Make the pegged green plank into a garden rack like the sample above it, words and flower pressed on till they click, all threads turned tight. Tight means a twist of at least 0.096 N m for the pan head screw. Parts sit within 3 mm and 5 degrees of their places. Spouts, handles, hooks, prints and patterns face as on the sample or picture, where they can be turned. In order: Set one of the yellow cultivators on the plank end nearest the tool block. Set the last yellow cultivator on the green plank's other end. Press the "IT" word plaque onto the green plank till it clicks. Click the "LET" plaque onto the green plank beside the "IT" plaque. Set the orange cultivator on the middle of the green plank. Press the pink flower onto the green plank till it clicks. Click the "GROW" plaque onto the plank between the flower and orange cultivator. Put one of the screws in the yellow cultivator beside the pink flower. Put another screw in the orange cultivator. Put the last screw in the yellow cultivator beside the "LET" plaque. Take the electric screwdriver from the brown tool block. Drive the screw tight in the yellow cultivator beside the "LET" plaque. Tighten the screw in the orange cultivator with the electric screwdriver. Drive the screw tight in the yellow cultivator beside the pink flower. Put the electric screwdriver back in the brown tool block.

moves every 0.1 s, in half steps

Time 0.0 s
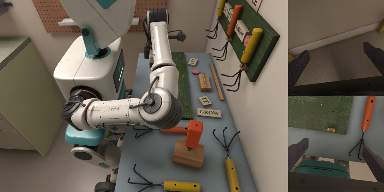C545 R507625394500600500492500400128e505581323 L516752438566569472469492405128e406677481

R500500500500500500460
R502492499501504498460e493488496
R508480494503510497460e480472488
R519468482504516495500e466460474
R533462470506524493460e457460461
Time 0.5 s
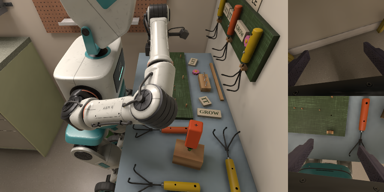C545 R510620391503600502482502402094e501576320 L516752438566569472469492405128e406677481

R545464458509530490460e461478454
R553470450510530486460
R560480448508530486460
R560486446508532486460
R561492444508532488479
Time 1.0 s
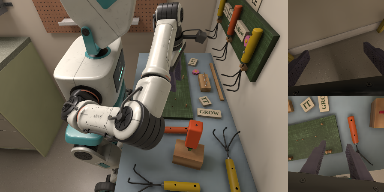C545 R525614377517598508455515412048e493575307 L516752438566569472469492405128e406677481

R562496440506532487500
R562502440506534487500
R562506440505534489500e479512469
R563510436505534491500
R563514436506534493500
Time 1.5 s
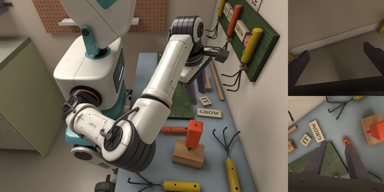C545 R543615360529596506431525432044e488579298 L516752438566569472469492405128e406678481

R562520438507534498500
R562524438509534498500
R559528442508534500500
R555534442510534503500
R552542448511532505500
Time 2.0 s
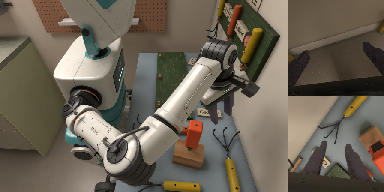C545 R560623344529596505413528461044e488586294 L516752438566569472469492405128e406678481

R549546451513532506500
R543552456515532506500
R538558461517530507500e504522493
R534562468519528507500e505532491
R528566474519530507500e508542492
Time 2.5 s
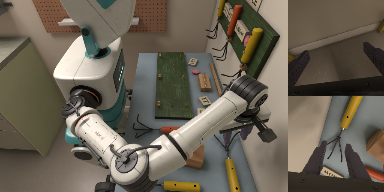C545 R571639333523596513403525492044e490594292 L516752438566569472469492405128e406677481

R520574481517530507500e501542488
R514576487514526504500e495536486
R508566494510520503500
R502552499
R500530500502502501500
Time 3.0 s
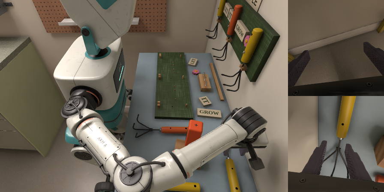C545 R573657331522596518403520512044e490603290 L516752438566569472469492405128e406678481

R500510500
hold
hold
R499508489
R495520480
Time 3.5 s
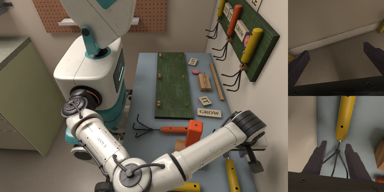C545 R573659329522596518403520512044e489604289 L516752438566569472469492405128e406678481

R495534474
R496542476499500498500
R497542487
R499532496500500500460
R501518498500502500460
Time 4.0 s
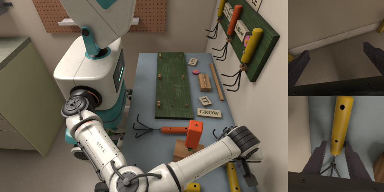C545 R573668325523596518403521512040e487609286 L516752438566569472469492405128e406678481

R500508500500502500460
R500502500500500500471
hold
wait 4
R499482502499498502500
R498460501499494502500
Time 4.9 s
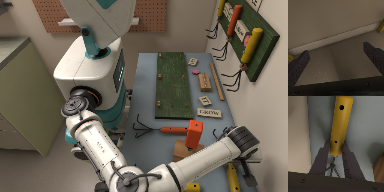C545 R572668325523596518403521512029e487608286 L516752438566569472469492405128e406678481

R496434507498484501500
R489418516494472500500
R482416528493466502500
R474420536493464502500e512460518
R466430549495464503500e510462517
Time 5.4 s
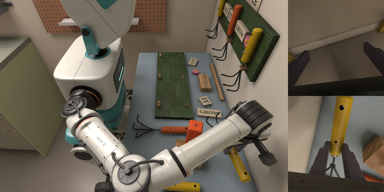C545 R568647331517597519403520486029e490600290 L516752438566569472469492405128e406677481

R459438557495464503500
R455448565497464503500
R452456568497462503500
R451468572497462503500
R450474576499464504500
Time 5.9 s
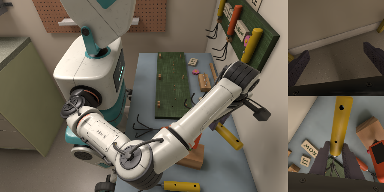C545 R556634349507598519414516452029e493593295 L516752438566569472469492405128e406677481

R448480575501464504500
R448488577501464502500
R448496577501464502500
R448504577501462502500e518492526
R446510576501462502500
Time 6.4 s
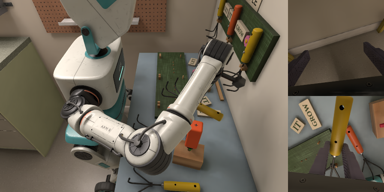C545 R541631370498598520436514424029e498591302 L516752438566569472469492405128e406677481

R448516577503464503500
R450526576506464502500
R451534572506464502500
R455544565506464502500
R459554557506464502500
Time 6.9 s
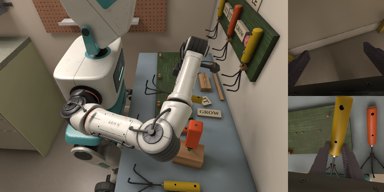C545 R527640390489597521466516407029e504595310 L516752438566569472469492405128e406677481

R467564547506466502500e519532520
R476568535506468502500e517538515
R486558519506474502500e511534507
R494540509504482501500
R498520501
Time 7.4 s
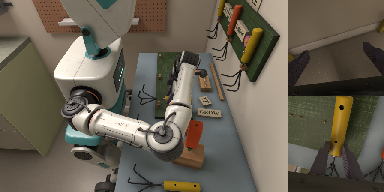C545 R521656398481596522492521403029e508603314 L516752438566569472469492405128e406678481

hold
hold
hold
R500502500502500501500
R500506500
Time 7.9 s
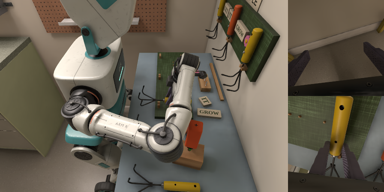C545 R521657398481595523492522403029e508604313 L516752438566569472469492405128e406678481

R500512500
R500518500
R500520500
R500522500
R500522500
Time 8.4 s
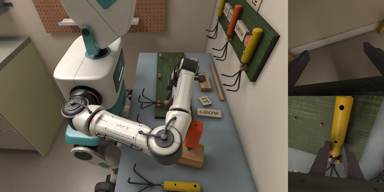C545 R520663398480595523493521403029e508607313 L516752438566569472469492405128e406678481

R500518500
R501510498
hold
R500504500500500500500
hold
R500500500
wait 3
R500500500500500500511
hold
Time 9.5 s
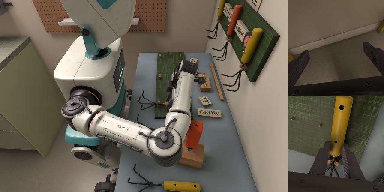C545 R521664398481595523493522403029e508608313 L516752438566569472469492405128e406678481

hold
hold
hold
R500486500
R500468500
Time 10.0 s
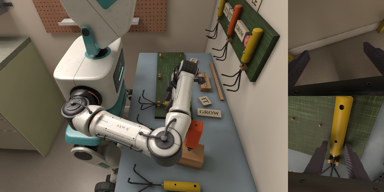C545 R521663398481595523493522403040e508608313 L516752438566569472469492405128e406678481

R503442497498500493500
R505418491495502486500
R504408476494502478500
R506414456490502468500
R505428435489502464500e456444457
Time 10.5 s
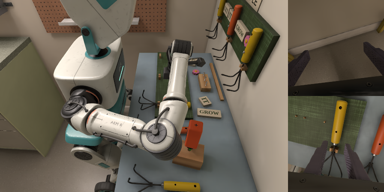C545 R522642393498598518495518402040e504595310 L516752438566569472469492405128e406678481

R507440421489504466500e447456444
R506462410490504468500
R506484410490502468500
R505502429492502475500
R502514455495502482500
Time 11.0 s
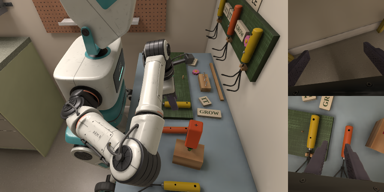C545 R524633370529595510496512401040e489590293 L516752438566569472469492405128e406678481

R502512478496500491500
R502506492497500497500
R500502500
hold
hold
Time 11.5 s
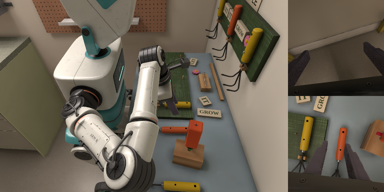C545 R524635367534594508497510401040e487592291 L516752438566569472469492405128e406678481

B498500504
B493500514
B486500526
R499498502 B480499536
B475499546
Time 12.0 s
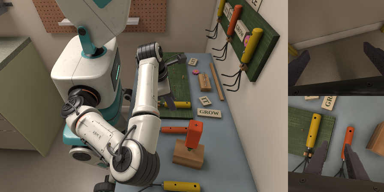C545 R521635375533594510504510401040e490592296 L508752444568569477476492403128e395678479

L499500502 B471499555
R499500502 B467498562
B464497568
B461497572
B460498575
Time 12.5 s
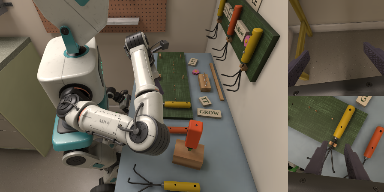C545 R508635397529594518528510405040e498591313 L478752462572569494500492400128e360677468

B460498576
B460497575
L500500500 B462497572
B464497568
B467498562
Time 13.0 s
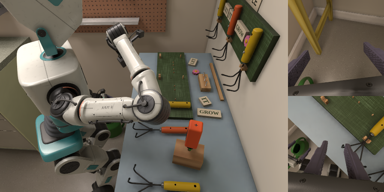C545 R486635418523594525554509416040e500591334 L439752471571569515528491405128e324677444

B471499555
B476499546
B481499536
B486499525
R501500498 L502500499 B492500514
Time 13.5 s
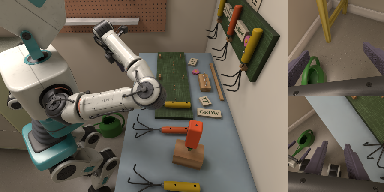C545 R471635426519594529567509426040e499591346 L417752471567569526544492411128e308677425

hold
B501500494
B501500484
B500500476
R501500498 B499500469
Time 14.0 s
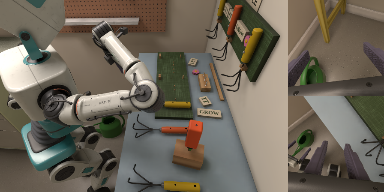C545 R472635422519594528564510424040e497591342 L419752470568569524541492409128e309678427

B500500461
B500500453
L502500499 B500500446
B500500440
R501500498 B500500435
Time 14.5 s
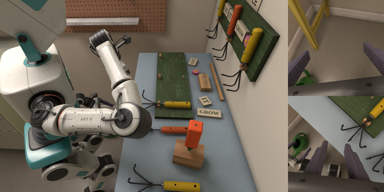C545 R477635403524594524549510413040e485592319 L434752460571569511523492403128e317678439

B500500431
B500500427
B500500424
B500500422
B500500420
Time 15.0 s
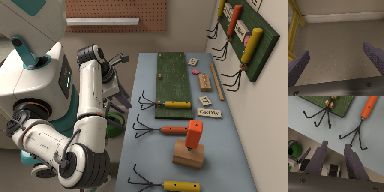C545 R476635374530594516522510403040e460592291 L451752441571569490494492401128e333678454

B500500420
B500500421
B500500424
B500500426
B500500429
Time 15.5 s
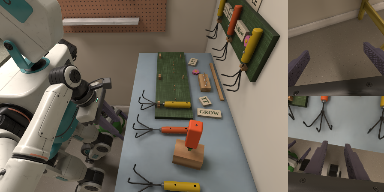C545 R466635345534594507492510401040e426592270 L462752416565569469465492407128e354678464

B500500434
B500500440
B500500445
B500500452
B500500459
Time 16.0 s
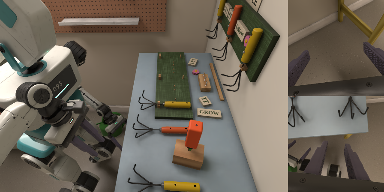C545 R454635326534594499470510405040e398592262 L466752396556569455444492417128e371678467

L499500502 B500500467
R501500502 B500500475
B500500483
B500500491
hold
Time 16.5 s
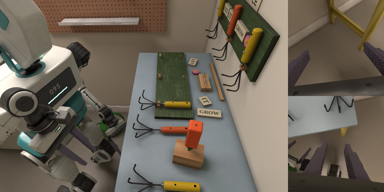C545 R448635319534594496462510408040e387592261 L466752388552569450437492423128e378678467

hold
hold
R500496500 L500496500
R500484500e500484500 L500484500e500484500
R500470500e500468500 L500470500e500468500
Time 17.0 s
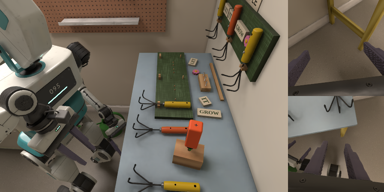C545 R448633320534594496462510408040e387590261 L466750388552569450437492423128e378676467

R500458500e500460500 L500458500e500460500
R500450500e499456502 L500450500e498458501
R500454500e500458500 L500454500e498458501
R500458500e500460500 L500458500e500460500
R500460500e500460500 L500460500e500460500
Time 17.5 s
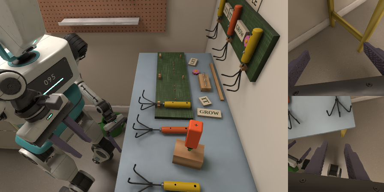C545 R448620320534594496462510408040e387578261 L466738388552569450437492423128e377665468

R500462500e500460500 L500462500e500460500
R500462500e500462500 L500464500e500460500
R500462500e500462500 L500460500e500460500
R500460500e500460500 L500460500e500460500
R500464500e498462499 L500464500e501462498
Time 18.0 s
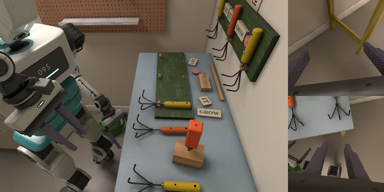C545 R448609320534594496462510408040e387567261 L466727388552569450437492423128e377653468

R500474500e499468498 L500474500e503464497
Re499482498 Le504480499
hold
R500500500
hold
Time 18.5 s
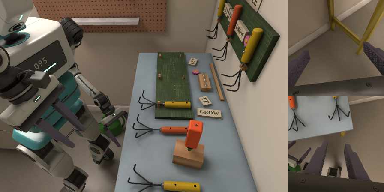C545 R448606320534594496462510408040e387563261 L466724388552569450437492423128e378649467

L500498500
L498498499500500500460
L483496493497506503460
L467490485492514506460
L450482478488520507500
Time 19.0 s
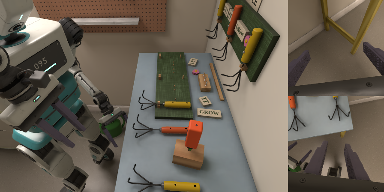C545 R448606320534594496462510408040e387563261 L461722386547569444432487427115e380648472

L437472472485526510460
L434464469484528514460
L434456468483526518460
L439448467484526521479
L445440466484524522500
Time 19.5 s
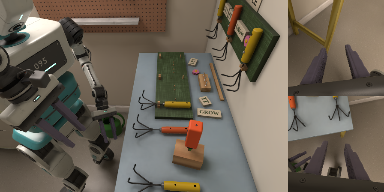C545 R448606320534594496462510408040e387563261 L443710377520564426421466449044e396643489

L455430467484522527500
L464422465488520530500
L477414463492516531500
L490410462495514534500
L505408460499510535500e569524469
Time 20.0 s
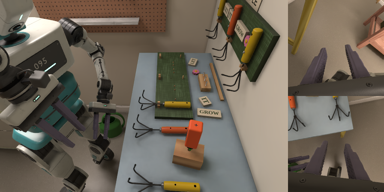C545 R448606320534594495462510408040e387563261 L437687367490558419429439465044e418642493

L517406459504506532500e566532449
L528410460510504532500e576534434
L538418461515502529500e589530418
L548424459518498526500e594524407
L557428459520494524500
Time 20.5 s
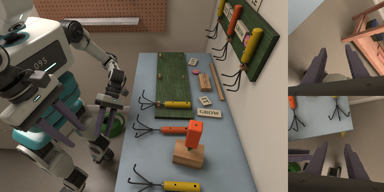C545 R448606320534594495461509408040e387563261 L447664356473563427448427456044e440650474

L563436457523490521500
L568442456524490517500
L573448454528488512500
L577456453529484508500
L582464450528482504500
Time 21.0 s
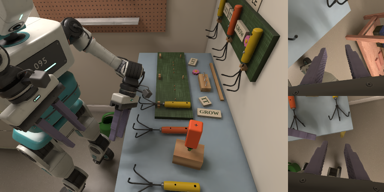C545 R448606320534594495461509408040e387563261 L467649343471576442465435433044e466642444

L583472448529480502500
L581480445528478497500
L582488444527478491500
L580498443526478486500
L576508440523476484500
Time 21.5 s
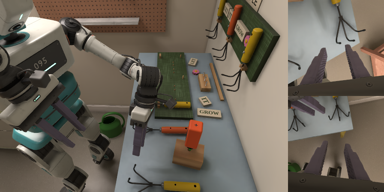C545 R448606320534594495461509408040e387563261 L489646328485591461478458412044e478623419

L573518437520476481500
L570524434516478478500
L562532434515480475500
L555540434512482472500
L543538441509484475500
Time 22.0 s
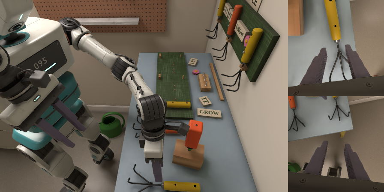C545 R448606320534594495461509408040e387563261 L506654311511596476490477403044e474608397

L531532455506488479500
L518520474
L506508491498500493500
L502502499
hold
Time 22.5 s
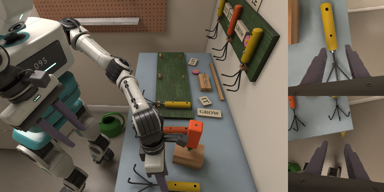C545 R448606320534594496462510408040e387563261 L509657306519596478492479403044e470605390

hold
hold
hold
L499502498
hold
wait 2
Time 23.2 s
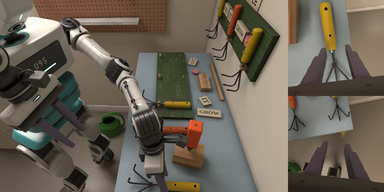C545 R448606320534594496462510408040e387563261 L509657306519596478492479403044e470605390

L508508502
L518520503
L520536501499498502500
L518544501
L512540501
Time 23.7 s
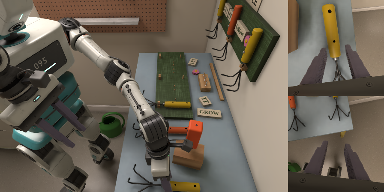C545 R448606320534594496462510408040e387563261 L513666307518596478493479403044e468606389

L504530501500500500460
L500518500500500500460
L500508500501500498460
hold
L500500500500500500471
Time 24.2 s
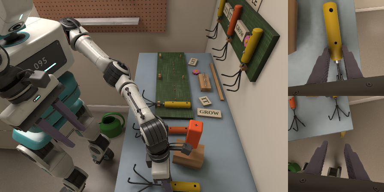C545 R448606320534594496462510408040e387563261 L513669307519596478493479402029e468607389

hold
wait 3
L498482499
L495462503
L478446513
L457438530
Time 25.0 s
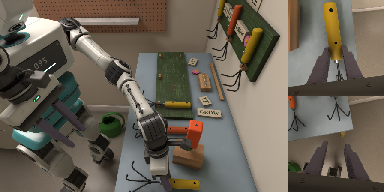C545 R448606319534594496462510408040e387563261 L511662308519596478493479403029e470608392

L445442549498500499500e535530561
L444448568
L449458581499500502500
L457462588500500500500
L466468594500500500500e534508582
